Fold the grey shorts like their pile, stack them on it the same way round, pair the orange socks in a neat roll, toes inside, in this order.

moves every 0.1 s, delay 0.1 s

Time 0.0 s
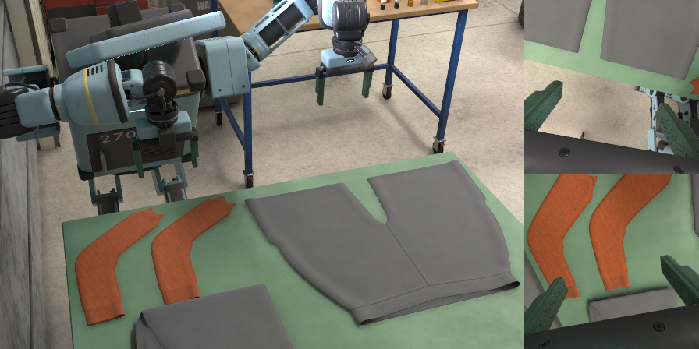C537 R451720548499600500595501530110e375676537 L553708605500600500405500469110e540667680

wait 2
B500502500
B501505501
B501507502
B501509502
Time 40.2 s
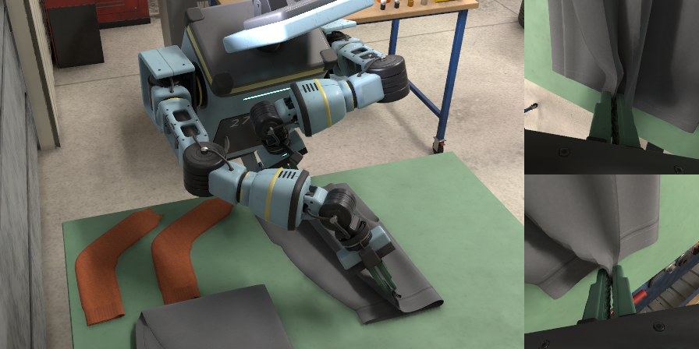C537 R573766501556579473583451527005e471717546 L524759590534592519412539472004e578691602

R497508499501500498500e494503499 L491520498499501497500
R498508499501500497500e494505499 L491520499500500497500
R498508499 L493519499500500498500
R499505499501500499500 L496512500
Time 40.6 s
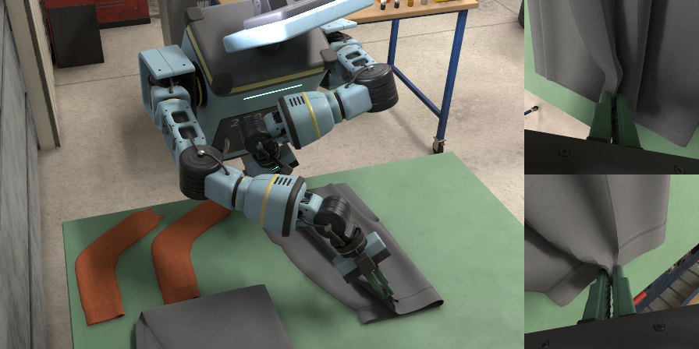C537 R572769501558577474581448526005e469719545 L520768589538591518414542472004e571696600

hold
hold
hold
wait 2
R499500499501500497500 L496500499501500500500
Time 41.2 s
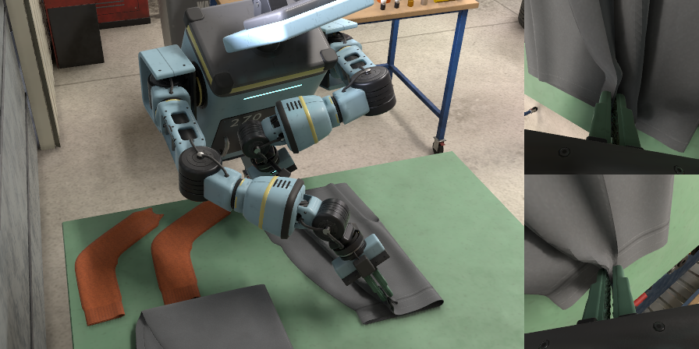C537 R572770501558577475581447526005e469720545 L519770589538591518414542472004e569698599

R498500499502500494500 L493500498e496507497
R497500498502500493500 L492500499501500501500e497512498
R497499498502499494500 L492500499501499501500e498513498
R498498498502499494500 L492500499501499501500e496512498
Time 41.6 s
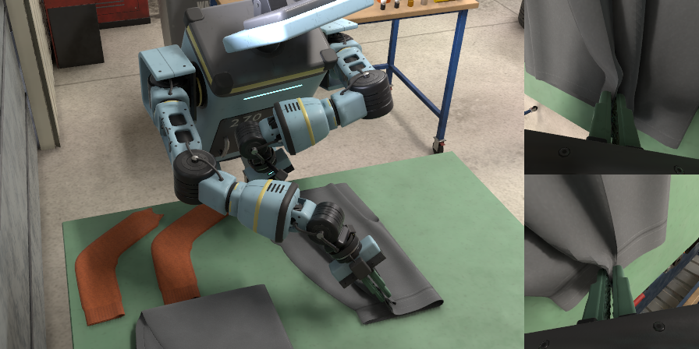C537 R571770501563574477577442525005e465722544 L517770588538591518413542472004e568701598

R497501499502500495500 L492501499e496512498
R497499498501500495500 L493500499501500501500e498509499
R498499499501500496500 L494500500e498511499
R498499499501500496500 L494500500501500501500e497511499
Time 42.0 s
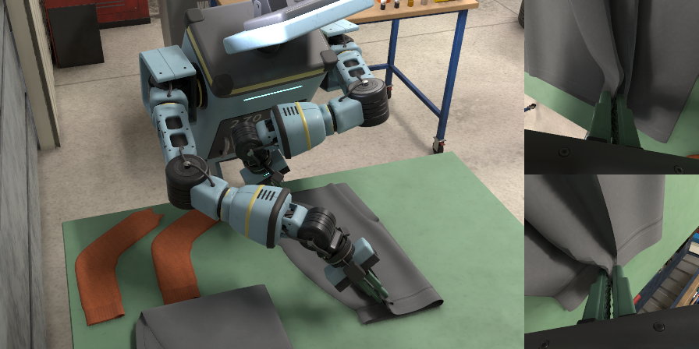C537 R569770500569570479573436524005e461725543 L514770587537591519413541472004e567705598

R497501498501500497500 L494501500e497511499
R497500498 L494501499501500502500
R498500499501501499510 L495501500500500502510
R498500498500501499505 L496500500500500501506
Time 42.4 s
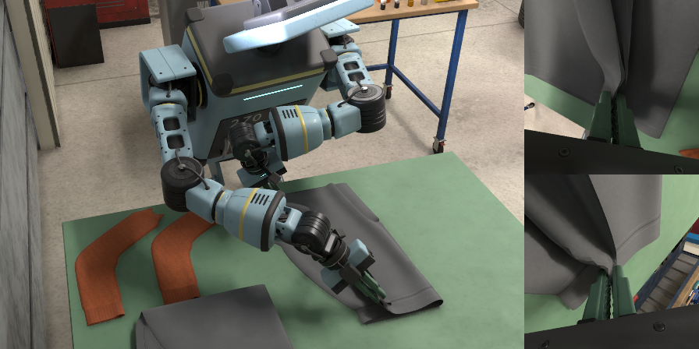C537 R568770500571568481570433523005e459726543 L512770587535591520413540472004e566709597

R498501499500500499511 L497501500500500501509e500508500
R498501499 L497502499
R497501499 L497502499500499501500
R496501499 L496501499499500502500
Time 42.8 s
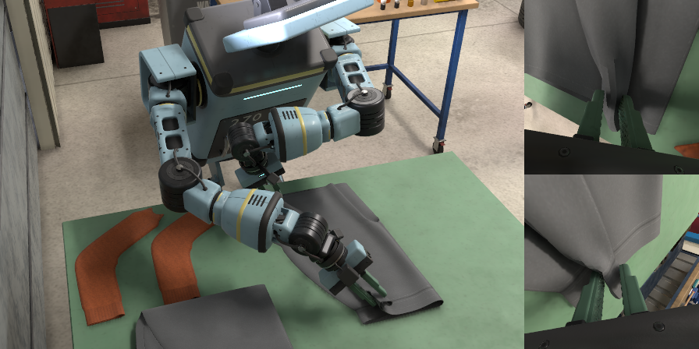C537 R567770499572567481569432522020e458726543 L510771587534592520412538472020e565711597

R495500498 L495500498499500503500
R493500498 L493501497499500503500
R492500498 L491501497499500504500e499510500
R490500497 L489501497499500504500e498514500
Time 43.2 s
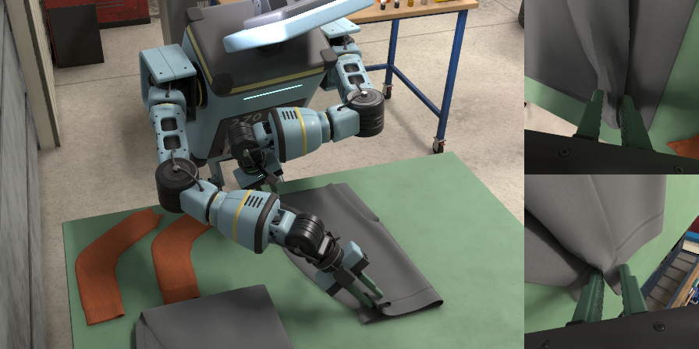C537 R565770499572567480569432522020e456726543 L508771586530593519411535471020e565712597

R490500497 L489501496498500505500e497512500
R489500497 L487501496498500505500e496510500
R489500496 L488501496498500505500e496509500
R488501496 L489501497498500505500e497507500
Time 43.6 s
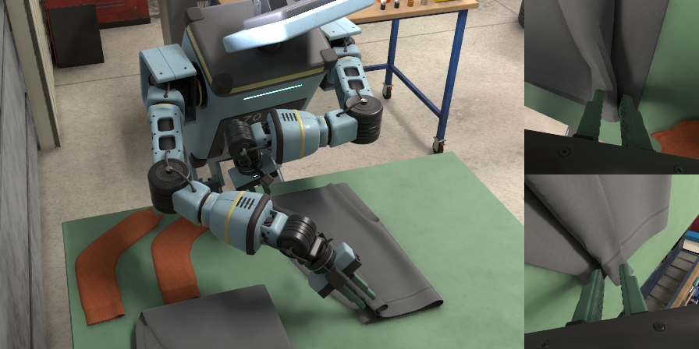C537 R560770497572567480569432522020e452726542 L503771584523596517409527470020e564717597

R489500497500500500503 L490501497498500505500
R489500497 L491501497499500505500
R490500497500500500504 L491500497499500505503e501497500
R491498497500500501500 L493499498499500504500e502495500
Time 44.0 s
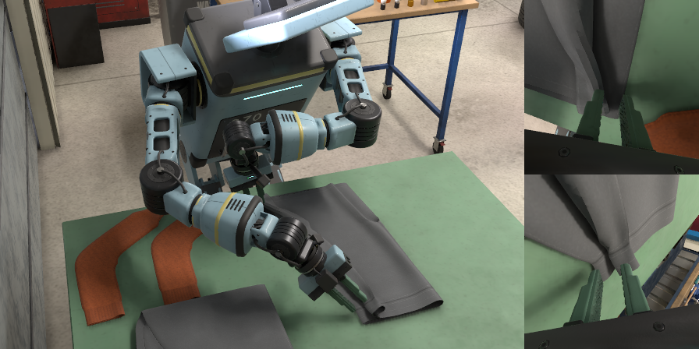C537 R555770496572567480569432522023e447727542 L498772583516598514407520470020e563720597

R491496498500500502500 L495497498499500504500
R491493498499500503500 L496493498498500504500
R490491498499500504504 L496491497498500503500
R490487499499500505500 L496489497499500503500e502492500
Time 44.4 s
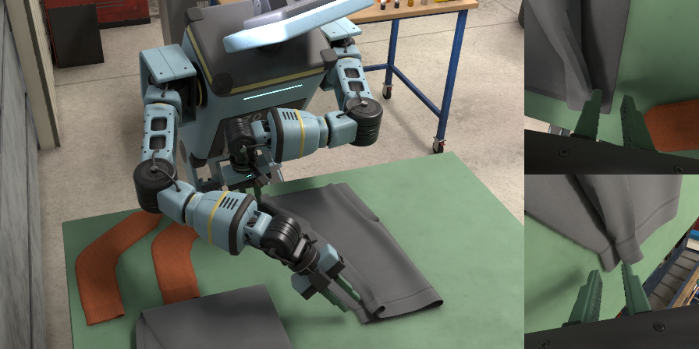C537 R551768494570569480572434523028e444724541 L495770582509599512406513469023e564718597

R490485499498500505500 L497487497499501503500e503489500
R490485499498500505500 L498486497499500503500e504489500
R490486499498500506500 L498487497500500503500
R494490499 L499492498
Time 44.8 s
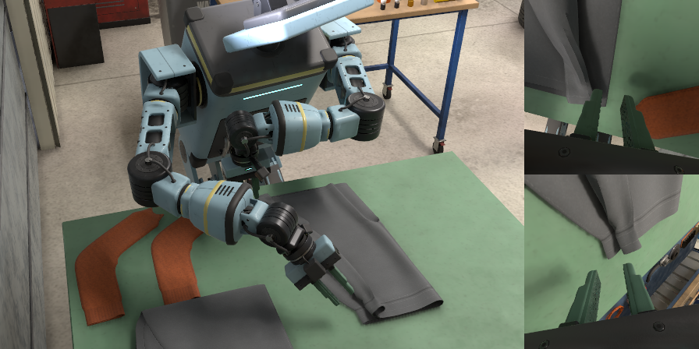C537 R547762494565573478576440524028e442720541 L494765580505599510405508469023e565714597

L500497500
hold
hold
R502497503498496503508 L506498499499504501509
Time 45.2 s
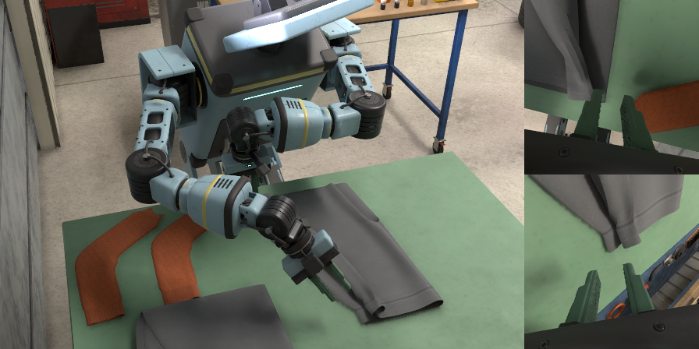C537 R545760494562575477578443525028e442718541 L494763580504599511405507470023e565713597

R504495506496492505514 L511495498499509501515
R506494507495490506500 L514495498500511501500
R505495506495489506506e511491499 L514496499500510501507
R505495506495489506500 L513497499499510501500
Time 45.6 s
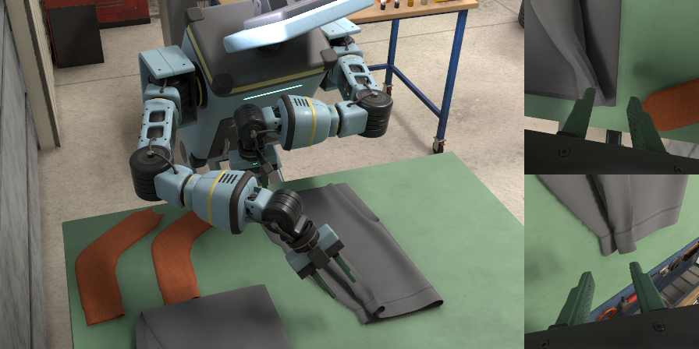C537 R547758496559578480578450538048e444716541 L499761579504600509402505482045e569713598

R506496506495490506507 L513497498499511501507
R506497507496490506500 L513497498500511501500
R506497506496489505506 L513497498500511501507
R505497506495488505500 L512498499500511501500
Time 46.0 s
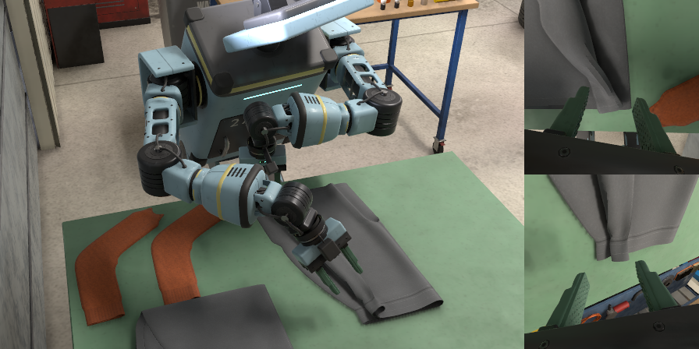C537 R550756499555582484574461555061e449713541 L505759578503600507400503500060e576712599

R505497506495488505506 L512499499499511501507
R506498506496489504500 L512499499499510501500
R506499506496488504506 L512499499500510501507
R506500507496488504500 L511500499500511500500
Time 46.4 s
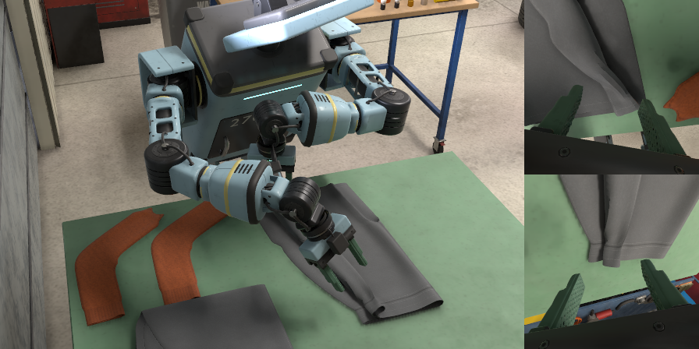C537 R552755501553584487566469569073e452712541 L510759578502600506401501514073e580712600

R505499506496488504507 L511500499499511500507
R506499506496487504500 L511500499499511501500
R506500506496487504504 L510500499500511501505
R507501507496487503500 L510500500500511500500
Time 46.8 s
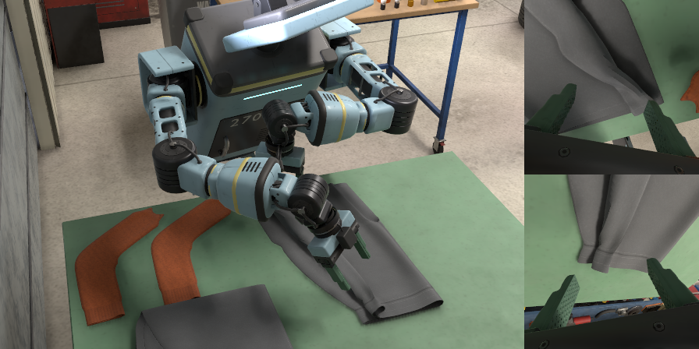C537 R554755504549587492552478582084e457712542 L515759578502600504405500531086e585713602

R506502507496486503504e509497502 L510501500499512500505
R506503507496485503500 L511502499499513501500e512498505
R508502507496484503504 L512503499500513501505
R508503508496483504500 L511503500499513501500
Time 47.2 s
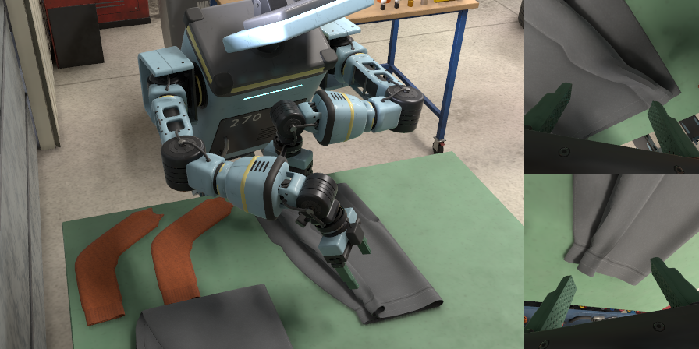C537 R557756507547588497534486593092e461711543 L519759577502600503413500549096e589713604

R507505508496482504505 L510505500499513501505
R507505507496482503500 L510505500499512501500
R507506507496483503504 L509506500500512500505
R507507508496484503500 L508506499500512500500
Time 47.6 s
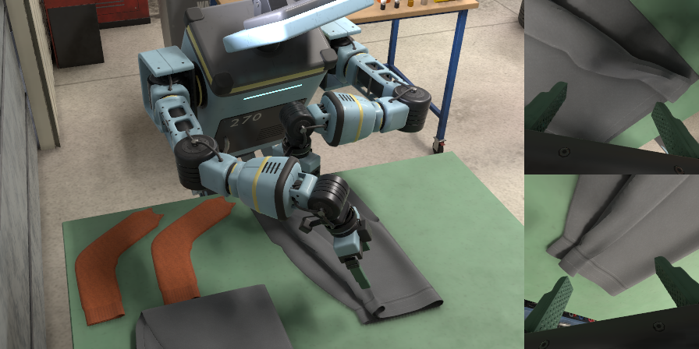C537 R560758510542591503508493599101e468712544 L524762577500600501424500564106e594714606

R506507507497484503504 L507506499499510501505
R506507505497485502500 L505506500499508501500
R506507505497487502505 L504507501500507500500
R504507504497489502500 L503508500500506500500
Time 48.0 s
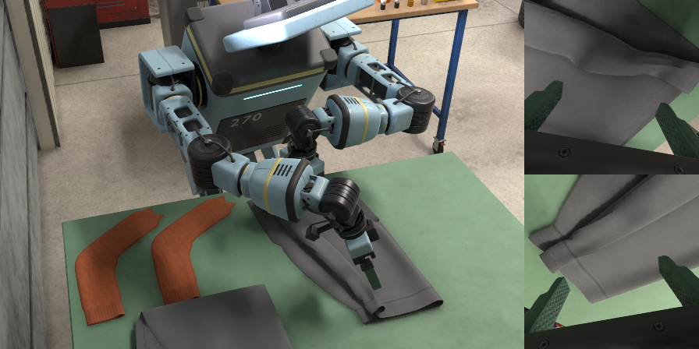C537 R563761513537592508484498599110e475713547 L527764577500600500434500575110e597716608

R503508503497490501500 L501508500500505500500
R503510503498491501500 L501509500500505500500
R502512502499493501500 L501510500500505500500
R502514502499494501500 L501511500500504500500
